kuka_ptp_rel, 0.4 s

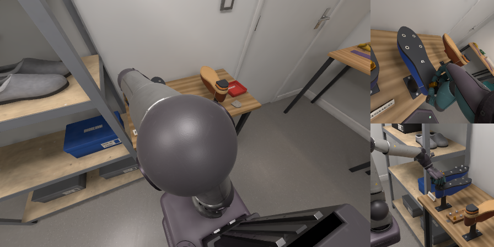R joints 98 -15 109 107 -25 59 85, 468 39 168, 0 0 -100, 50 -87 1, 6, tips 17 32 106, 18 62 109, 7 44 64, -9 41 57, -22 41 52. Torso joints 508. Base. Camera 10 125 626, 56 -25 -79, -40 -91 0

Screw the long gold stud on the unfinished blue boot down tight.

PTP_REL {A1 -6.10, A2 27.04, A3 0.26, A4 8.86, A5 -21.08, A6 -13.97, A7 -24.29}
GRIP(13.5)
SET_thumb({thumb_x -0.1, thumb_y -2.7, thumb_z -1.3})
SET_index({index_x -0.4, index_y 4.6, index_z -0.9})
SET_middle({middle_x 0.0, middle_y -2.1, middle_z 7.4})
SET_ring({ring_x -1.0, ring_y -1.0, ring_z 7.7})
SET_little({little_x 0.7, little_y -0.9, little_z 3.8})
